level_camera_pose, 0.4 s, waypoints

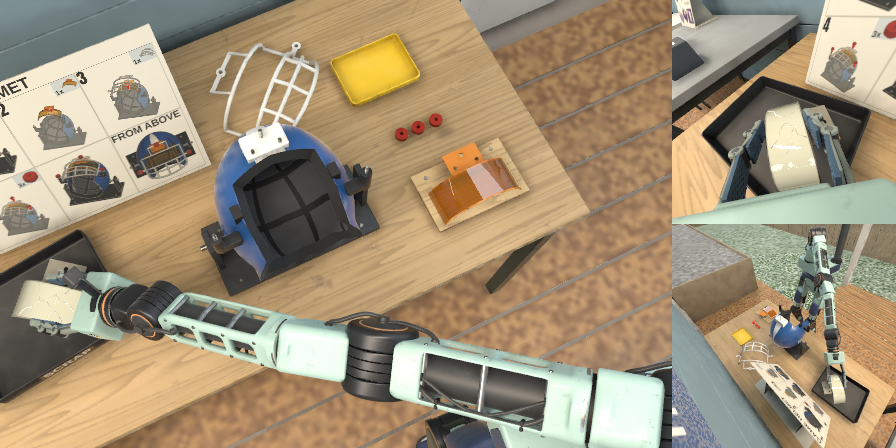R -488 1190 250, -80 57 17, 21 1 98, 66. Base. Camera 1976, 0 95 31, 100 0 0
R378798312420557517521501598066 B500500500

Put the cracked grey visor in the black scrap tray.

R379799313420558517521501598084
